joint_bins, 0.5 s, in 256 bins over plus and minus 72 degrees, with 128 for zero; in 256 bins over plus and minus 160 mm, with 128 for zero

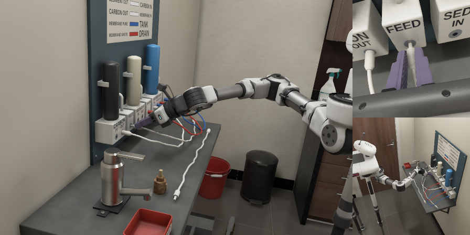R joints 68 98 -91 114 -135 52 69, 871 -97 111, 85 -3 -53, -5 -100 -1, 13. Torso joints 580. Camera 569 839 466, 17 -93 -31, -98 -20 7

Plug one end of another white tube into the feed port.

125 127 127 122 128 126 126 0 128
